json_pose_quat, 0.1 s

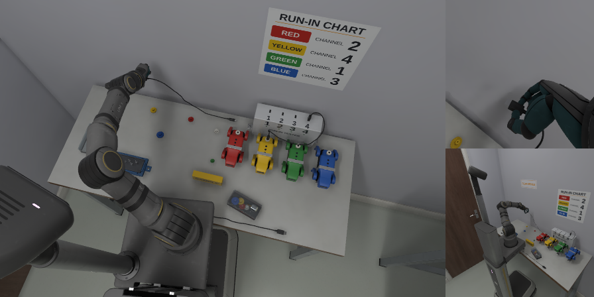R 593 200 238, 20 -1 -98, 96 -19 20, 5, tips 16 26 90, 15 49 91, 5 37 53. Base. Camera -77 -158 1245, 38 4 -92, 10 -100 0
{"arm": {"position": [0.593, 0.200, 0.238], "rotation": [0.070, 0.766, 0.634, 0.075], "gripper": 0.005, "thumb": [0.016, 0.026, 0.090], "index": [0.015, 0.049, 0.091], "middle": [0.005, 0.037, 0.053]}, "base": [0.000, 0.000, 0.000]}

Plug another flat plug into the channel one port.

{"arm": {"position": [0.587, 0.153, 0.288], "rotation": [0.127, 0.764, 0.632, 0.020], "gripper": 0.000, "thumb": [0.017, 0.040, 0.083], "index": [0.018, 0.035, 0.083]}}
